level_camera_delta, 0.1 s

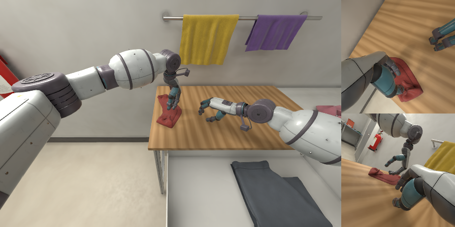R 188 454 485, -35 88 32, -66 -47 59, 30, tips 21 33 153, 30 83 155, 6 84 154. L 3 445 553, -24 84 -48, -37 -54 -76, 35, tips 22 -31 153, 30 -86 154, 6 -86 154. Base. Head 0 42. Camera 674, 0 67 74, 100 0 0

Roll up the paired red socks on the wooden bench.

R499500499500500500501t500500499i500501500 L497491494516500491515t500507500i500493500m500493500 B500500500
